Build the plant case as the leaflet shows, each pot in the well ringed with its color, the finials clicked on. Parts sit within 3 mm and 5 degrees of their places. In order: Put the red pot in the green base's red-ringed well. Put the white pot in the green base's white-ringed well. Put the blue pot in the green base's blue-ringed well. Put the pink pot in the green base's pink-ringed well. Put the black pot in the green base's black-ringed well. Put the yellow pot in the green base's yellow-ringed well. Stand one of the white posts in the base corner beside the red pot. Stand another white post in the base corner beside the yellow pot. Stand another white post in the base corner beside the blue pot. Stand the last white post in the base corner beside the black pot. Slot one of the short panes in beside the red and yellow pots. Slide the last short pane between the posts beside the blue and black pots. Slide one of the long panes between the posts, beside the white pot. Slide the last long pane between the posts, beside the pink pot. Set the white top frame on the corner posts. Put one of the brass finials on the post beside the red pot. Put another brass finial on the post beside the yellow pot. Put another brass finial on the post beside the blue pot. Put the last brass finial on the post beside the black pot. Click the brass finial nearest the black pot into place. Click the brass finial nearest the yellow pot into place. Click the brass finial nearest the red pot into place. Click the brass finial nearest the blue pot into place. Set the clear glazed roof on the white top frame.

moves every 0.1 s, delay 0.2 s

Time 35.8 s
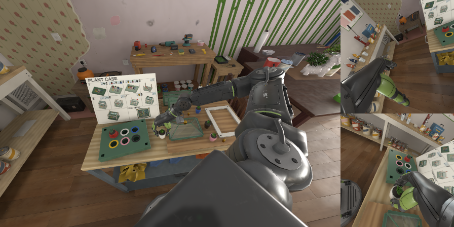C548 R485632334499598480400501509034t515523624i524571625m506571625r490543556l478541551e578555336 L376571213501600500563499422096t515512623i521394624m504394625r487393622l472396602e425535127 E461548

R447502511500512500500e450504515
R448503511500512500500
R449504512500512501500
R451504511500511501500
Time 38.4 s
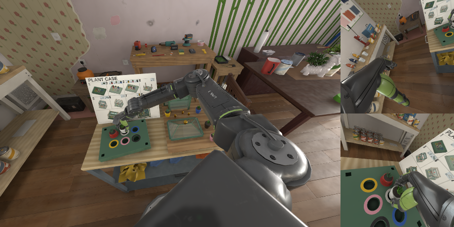C548 R429639346491598485413499549033t515523624i524571625m506572626r490543556l478541551e526563345 L376571213501600500563499422096t515512623i521394624m504394625r487393622l472396602e425535127 E461548

R501509499
R502507499
R502504500
R501502500
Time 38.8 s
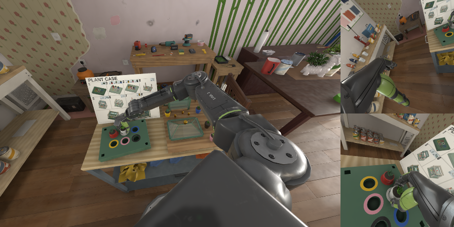C548 R429642346491598485413499549033t515523624i524571625m506572626r490543556l478541551e526565345 L376571213501600500563499422096t515512623i521394624m504394625r487393622l472396602e425535127 E461548

hold
R502500500
hold
Rt501507499i499497500m500497499
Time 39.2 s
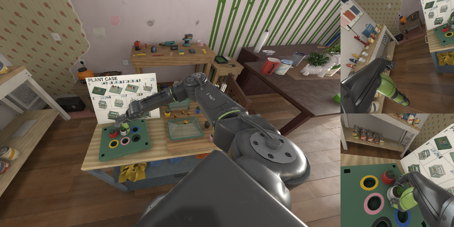C548 R429643346490598485413499549033t515523624i524571625m506571625r490543556l478541551e526566345 L376571213501600500563499422096t515512623i521394624m504394625r487393622l472396602e425535127 E461548

Rt500502500i500499500m500499500
Rt500499500i500501500m500501500
Rt500497500i500503500m500503500
Rt500495500i500505500m500506500
